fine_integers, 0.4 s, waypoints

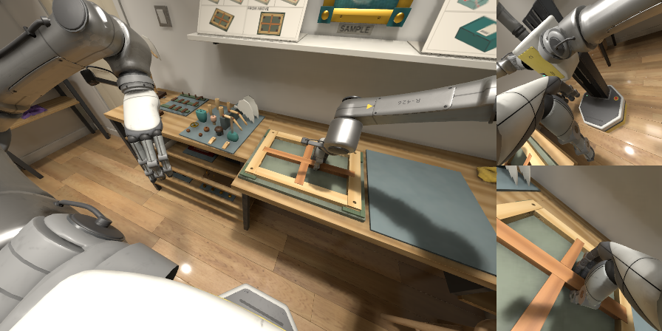R 658 -21 35, 1 2 -100, 100 3 1, 35, tips 14 25 134, 25 76 136, 6 76 135, -11 75 132. L 306 362 218, 0 0 -100, 71 71 0, 104, tips 9 10 133, 25 -112 135, 6 -113 135, -11 -113 131. Base. Head 24 46. Camera 128 35 499, 63 28 -72, 41 -91 0
65763,-2138,3550,-21823,-22473,-258,3530,1433,2455,13372,2501,7632,13564,639,7580,13522,-1119,7530,13174,30599,36218,21790,12053,28994,23,10370,876,999,13307,2487,-11244,13485,649,-11259,13531,-1133,-11320,13130,0,0,0,4205,8002

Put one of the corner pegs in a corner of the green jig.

65689,-2133,4253,-21821,-22472,-257,3914,1433,2256,13372,2501,7832,13564,638,7813,13520,-1117,7931,13173,30603,36222,21791,12053,28993,23,10370,876,999,13307,2487,-11244,13485,649,-11259,13531,-1133,-11320,13130,-1,9,0,4197,8002
